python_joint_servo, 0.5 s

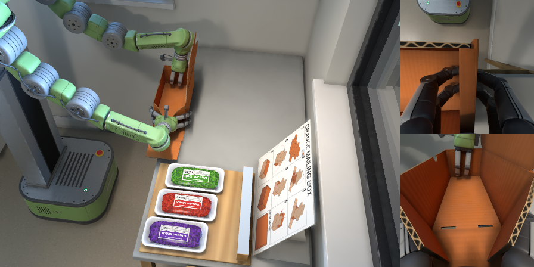R joints 8 34 17 25 102 -110 21, 613 -40 814, 2 92 -39, 100 -2 0, 126, tips 18 -87 138, 18 83 141, -18 80 142, -18 -81 142. L joints -1 35 16 50 55 -143 -34, 595 196 798, -16 2 -99, 0 100 2, 4, tips 18 5 145, 18 -15 144, -18 -15 143, -18 5 145. Torso joints 652. Base. Camera 888 -1263 2104, -8 66 -75, 99 13 1
right.servo_j([0.135, 0.594, 0.294, 0.443, 1.772, -1.926, 0.362])
right.gripper.move(0.126)
right.move_thumb(0.018, -0.087, 0.138)
right.move_index(0.018, 0.083, 0.141)
right.move_middle(-0.018, 0.080, 0.142)
right.move_ring(-0.018, -0.081, 0.142)
left.servo_j([-0.010, 0.612, 0.273, 0.879, 0.955, -2.489, -0.588])
left.gripper.move(0.004)
left.move_thumb(0.018, 0.005, 0.145)
left.move_index(0.018, -0.015, 0.144)
left.move_middle(-0.018, -0.015, 0.143)
left.move_ring(-0.018, 0.005, 0.145)
torso.move(0.652)
base.move(0.000, 0.000, 0.000)

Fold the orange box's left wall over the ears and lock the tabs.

right.servo_j([0.132, 0.608, 0.282, 0.435, 1.771, -1.919, 0.354])
right.move_thumb(0.018, -0.086, 0.139)
right.move_index(0.018, 0.082, 0.141)
right.move_middle(-0.018, 0.078, 0.143)
right.move_ring(-0.018, -0.079, 0.143)
left.servo_j([-0.017, 0.646, 0.238, 0.827, 0.934, -2.481, -0.592])
left.gripper.move(0.000)
left.move_thumb(0.018, -0.016, 0.131)
left.move_index(0.018, 0.016, 0.127)
left.move_middle(-0.018, 0.014, 0.128)
left.move_ring(-0.018, -0.027, 0.123)
